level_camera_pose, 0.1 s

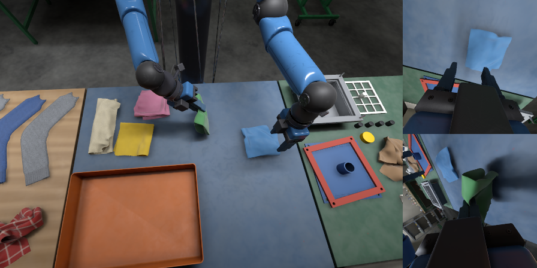R 31 571 341, 68 74 -1, -74 68 1, 6. L 303 572 224, 1 99 -11, -13 11 99, 60. Base. Camera 704, 5 92 39, 100 -6 0
R508643335568574499426568501006 L576643306501599489487511599060 B500500500

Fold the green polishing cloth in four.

R509640335564577499423564501000
